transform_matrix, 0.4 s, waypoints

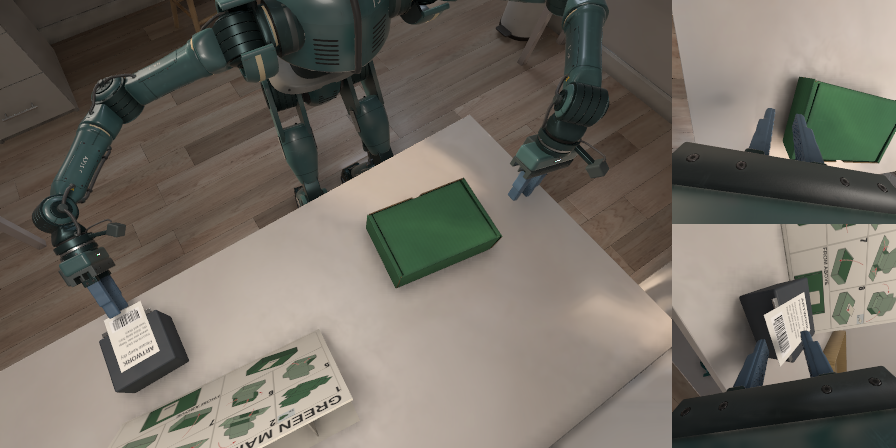R 429 -665 94, 85 9 -52, 52 5 85, 42. L 574 171 138, 16 -21 -96, -4 -98 20, 24. Base. Camera 772 -330 836, -39 16 -91, 43 90 -2
right matrix: -0.104 0.521 0.847 0.429 0.995 0.048 0.093 -0.665 0.007 0.852 -0.523 0.094; gripper: 0.042
left matrix: 0.986 -0.042 0.163 0.574 -0.008 -0.978 -0.208 0.171 0.168 0.204 -0.964 0.138; gripper: 0.024
base: 0.000 0.000 0.000

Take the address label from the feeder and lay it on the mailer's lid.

right matrix: -0.103 0.521 0.847 0.436 0.995 0.048 0.091 -0.664 0.006 0.852 -0.523 0.091
left matrix: 0.986 -0.042 0.163 0.574 -0.007 -0.978 -0.209 0.171 0.168 0.204 -0.964 0.138
